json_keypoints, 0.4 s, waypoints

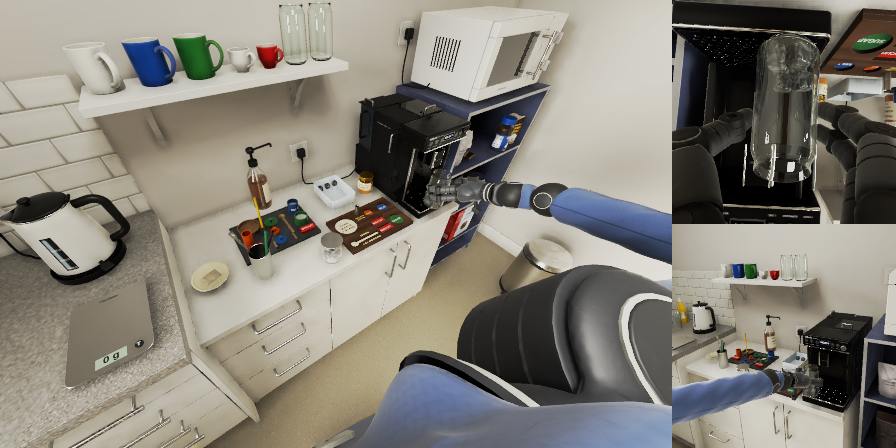R 573 -843 153, 90 -3 -43, 3 100 0, 69, tips 0 -45 176, 15 46 178, -15 45 178. Base. Head -34 44. Camera 118 -57 744, 60 -41 -69, -57 -82 -1
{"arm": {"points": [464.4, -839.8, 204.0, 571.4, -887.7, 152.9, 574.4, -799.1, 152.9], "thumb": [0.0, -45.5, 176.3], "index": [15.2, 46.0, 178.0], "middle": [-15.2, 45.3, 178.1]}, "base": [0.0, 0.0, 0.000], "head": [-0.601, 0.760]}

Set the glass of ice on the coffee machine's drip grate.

{"arm": {"points": [478.1, -877.2, 191.6, 585.7, -916.7, 140.4, 587.5, -843.0, 140.5], "thumb": [0.0, -23.2, 172.2], "index": [15.2, 26.3, 175.0], "middle": [-15.2, 27.7, 175.2]}, "head": [-0.600, 0.759]}
